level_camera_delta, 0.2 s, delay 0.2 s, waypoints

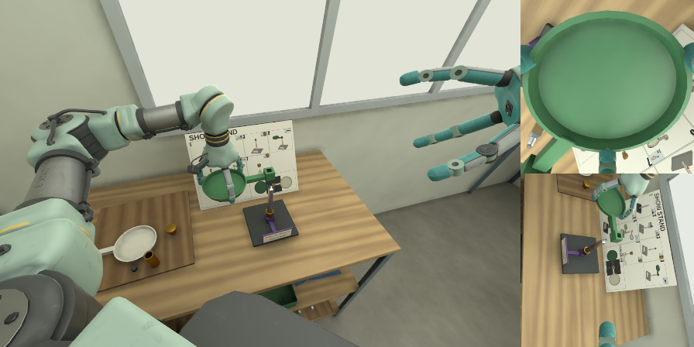R 252 167 282, -80 54 27, 19 -20 96, 142, tips 0 -82 147, 71 41 147, -71 41 147. L -107 438 441, 0 100 0, -99 0 10, 123, tips 0 71 147, 59 -34 147, -61 -35 147. Base. Head 25 42. Camera 1519, 0 67 74, 100 0 0

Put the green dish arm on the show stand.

R500500500500500500500 L507521480500501500485t500470501i461522497m539524498 B500500500 E501500
